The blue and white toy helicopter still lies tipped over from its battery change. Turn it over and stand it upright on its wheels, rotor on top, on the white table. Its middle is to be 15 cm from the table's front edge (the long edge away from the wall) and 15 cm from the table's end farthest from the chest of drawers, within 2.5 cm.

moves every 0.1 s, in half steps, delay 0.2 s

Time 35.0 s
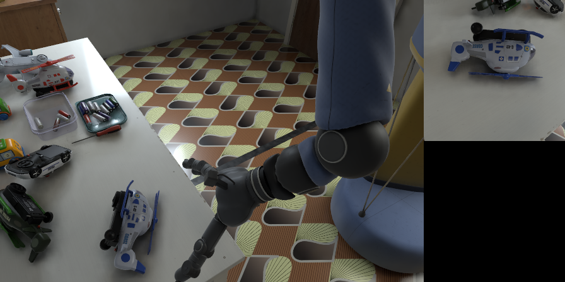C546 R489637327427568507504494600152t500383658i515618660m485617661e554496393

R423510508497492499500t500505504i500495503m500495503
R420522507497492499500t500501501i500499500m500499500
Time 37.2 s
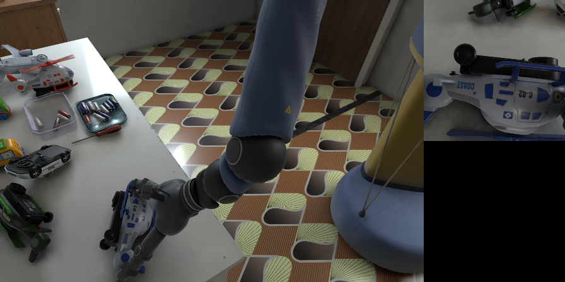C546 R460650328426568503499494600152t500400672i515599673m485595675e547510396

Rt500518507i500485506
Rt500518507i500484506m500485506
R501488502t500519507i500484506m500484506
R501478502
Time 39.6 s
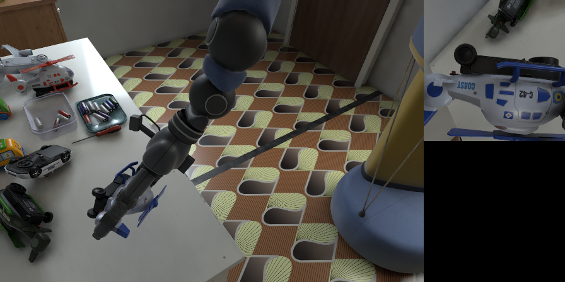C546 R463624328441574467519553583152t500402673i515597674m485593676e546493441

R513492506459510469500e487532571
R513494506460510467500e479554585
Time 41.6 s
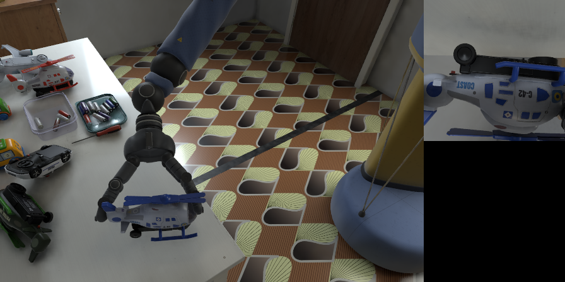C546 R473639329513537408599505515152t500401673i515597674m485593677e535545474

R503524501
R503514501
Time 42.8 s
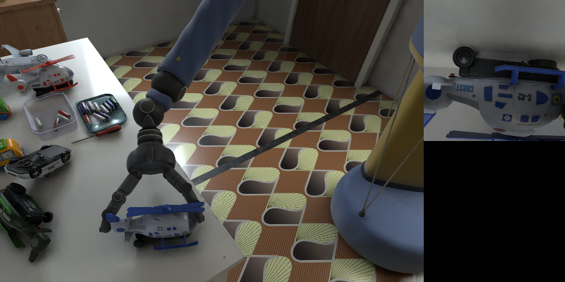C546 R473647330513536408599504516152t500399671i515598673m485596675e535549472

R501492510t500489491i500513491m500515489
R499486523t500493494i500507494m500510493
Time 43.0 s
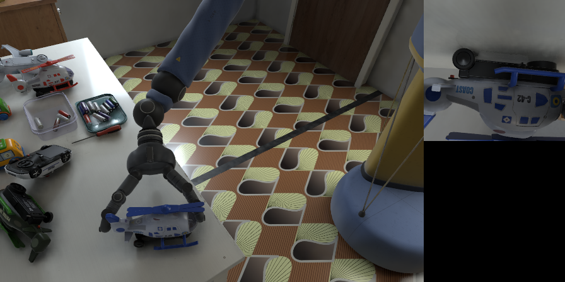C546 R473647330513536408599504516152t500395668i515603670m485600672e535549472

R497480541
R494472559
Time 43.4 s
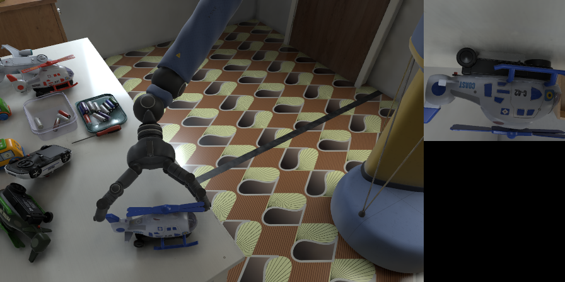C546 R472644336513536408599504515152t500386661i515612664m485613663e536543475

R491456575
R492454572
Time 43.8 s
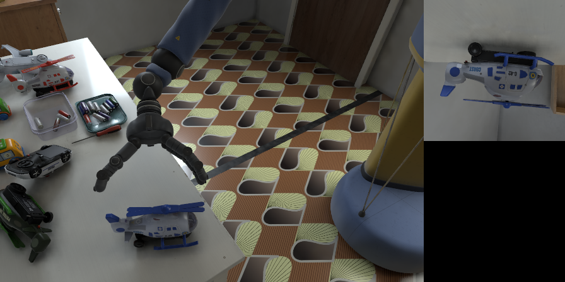C546 R470637351513536408599504515152t500386661i515611664m485613663e538533480

hold
hold
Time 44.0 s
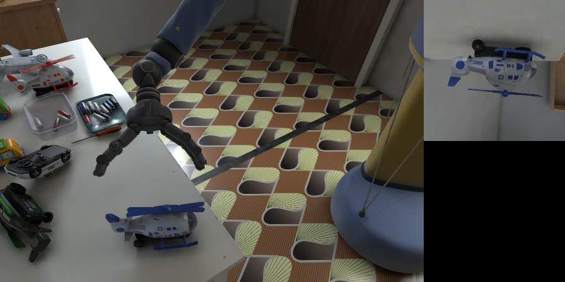C546 R469633357513536408599504515152t500386661i515611664m485613663e539530481

hold
hold
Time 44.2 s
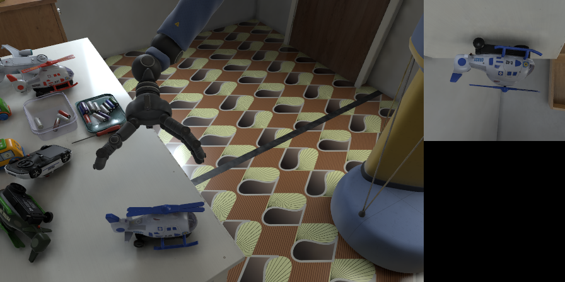C546 R469632357513536408599504516152t500386661i515611664m485613663e539530481

hold
hold
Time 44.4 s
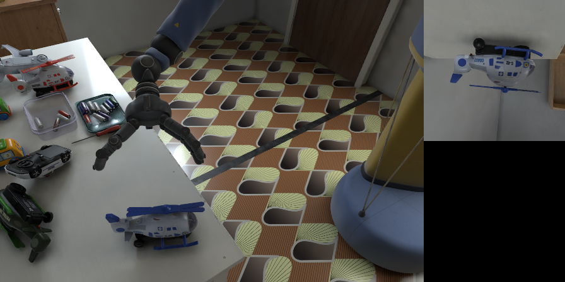C546 R469633357513536408599504516152t500386661i515611664m485613663e539530481

R503496501
hold
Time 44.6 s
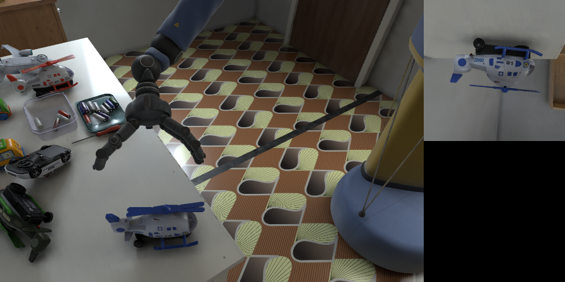C546 R469632357513536408599504516152t500386661i515611664m485613663e539530481

hold
hold
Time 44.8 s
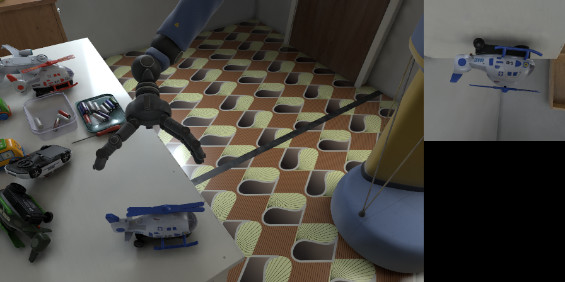C546 R469632357513536408599504516152t500386661i515611664m485613663e539530481

hold
hold
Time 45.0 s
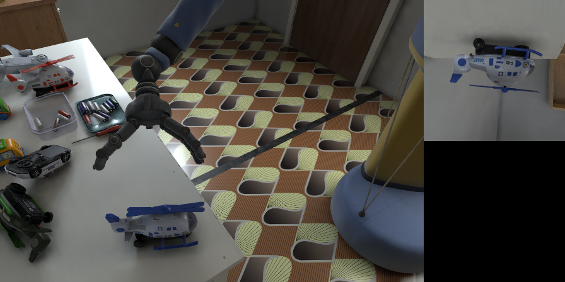C546 R469632357513536408599504516152t500386661i515611664m485613663e539530481

done
